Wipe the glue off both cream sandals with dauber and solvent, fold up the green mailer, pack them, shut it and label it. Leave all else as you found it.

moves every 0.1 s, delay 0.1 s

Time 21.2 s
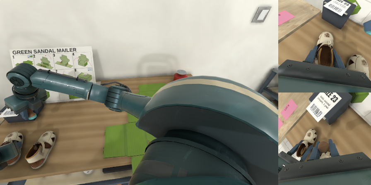C538 R383600340457590503531511594027e476571336 L377618320460564566586500552047e397554214 E440538

R456501474499485501500
R473500484499491501500
R491500495
R499501501500500500500
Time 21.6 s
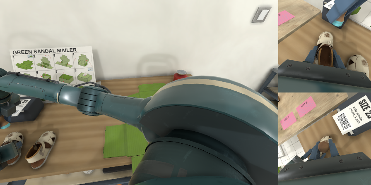C538 R368601331457590494514513598027e465565328 L377618320460564566586500552047e397554215 E440538

hold
R500500501
hold
hold
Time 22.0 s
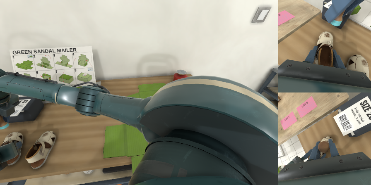C538 R368601332457590495514513598027e465565328 L377618320460564566586500552047e397554214 E440538

hold
R500501501
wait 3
R499510499500496500500
R499519498500492500500
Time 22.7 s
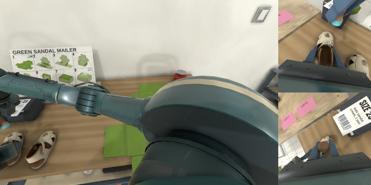C538 R368602332457590494512513598027e465565327 L377618320460564566586500552047e397554214 E440538

R498524497500490500500
R498523497500491500500
R499520498500494500500
R500515500
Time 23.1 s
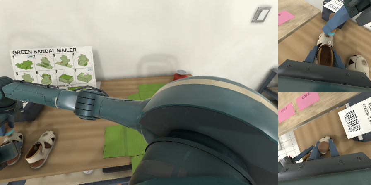C538 R368613331458590488499513599027e464567325 L377618320460564566586500552047e397554214 E440538

R500508500
hold
hold
R498503502
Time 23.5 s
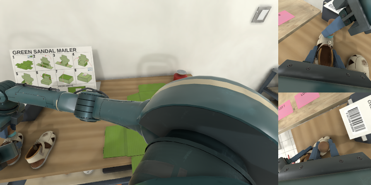C538 R368614331458590488499513599027e464568325 L377618320460564566586500552047e397554214 E440538

R496504505
R495504507
R495504507
R498503502
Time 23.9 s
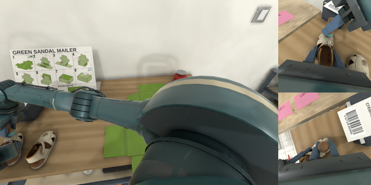C538 R366614333458590488499513599027e462565323 L377618320460564566586500552047e396554214 E440538

R502502498
R504502494
R506501493
R506501492
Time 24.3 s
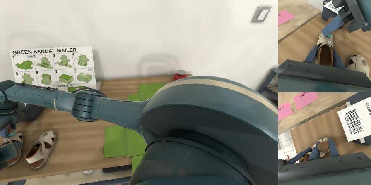C538 R368614331458590489499512599027e464567324 L377618320460564566586500552047e397554214 E440538

R505502492
R505502493
R505502494
R502502498
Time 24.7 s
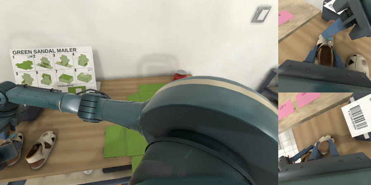C538 R369613329457590489499512599027e466570326 L377618320460564566586500552047e397554214 E440538

R498503502
R496504505
R495504507
R495504507
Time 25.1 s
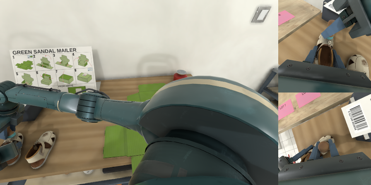C538 R368614330458590488499513599027e464568325 L377618320460564566586500552047e396554214 E440538

R495504507
R495504507
R495504507
R498503503
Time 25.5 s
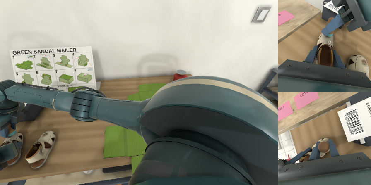C538 R366614333458590488499513599027e462565323 L377618320460564566586500552047e396554214 E440538

R502502498
R504502495
R506501493
R506501492
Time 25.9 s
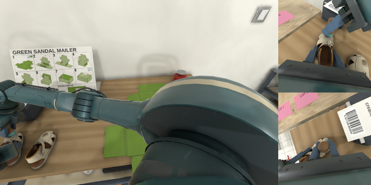C538 R367614331458590489499512599027e464568324 L377618320460564566586500552047e397554214 E440538

R505501492
R505501492
R504502494
R501502498
